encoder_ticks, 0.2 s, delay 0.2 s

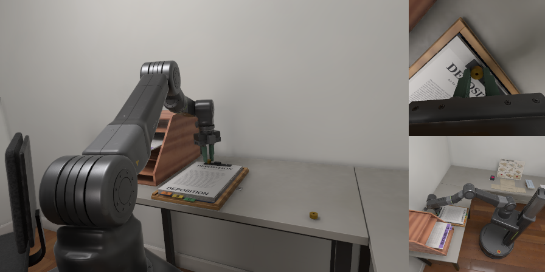R joints -31 73 31 0 76 139, 722 327 837, 0 0 -100, 96 -29 0, 21. Torso joints 447. Base. Camera -119 -429 1209, 72 66 -23, 66 -74 -6
1691,2880,2404,2045,2908,3624,21,447,0,0,2048

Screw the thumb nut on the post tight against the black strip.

1691,2881,2402,2046,2911,3949,37,447,0,0,2048
